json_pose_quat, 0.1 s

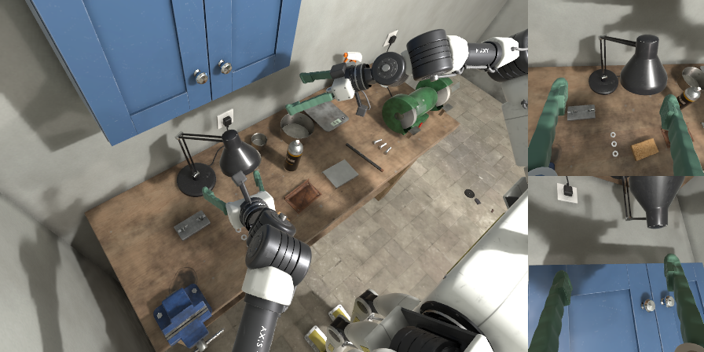R 665 60 579, 67 43 -60, -54 84 0, 124. L 567 350 485, 80 -19 -56, -24 -97 0, 124. Camera 233 575 1176, 38 -38 -84, -61 -79 8
{"right": {"position": [0.665, 0.060, 0.579], "rotation": [0.430, -0.253, 0.858, 0.126], "gripper": 0.124}, "left": {"position": [0.567, 0.350, 0.485], "rotation": [0.055, 0.878, -0.105, 0.464], "gripper": 0.124}}

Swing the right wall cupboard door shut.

{"done": true}
